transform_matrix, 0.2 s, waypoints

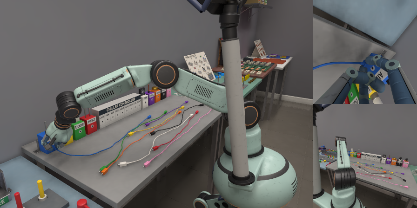R 547 494 866, 54 0 -84, 84 0 54, 19, tips 0 29 102, 12 3 144, -11 2 143. Base. Camera -253 933 1354, 53 -77 -34, -82 -57 1
matrix: -0.001 0.845 0.535 0.547 1.000 0.000 0.001 0.494 0.001 0.535 -0.845 0.866; gripper: 0.019; thumb: 0.000 0.029 0.102; index: 0.012 0.003 0.144; middle: -0.011 0.002 0.143
base: 0.000 0.000 0.000

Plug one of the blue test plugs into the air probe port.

matrix: -0.001 0.845 0.535 0.548 1.000 0.000 0.001 0.488 0.001 0.535 -0.845 0.865; gripper: 0.016; thumb: 0.000 0.028 0.101; index: -0.009 0.001 0.132; middle: 0.010 0.002 0.132
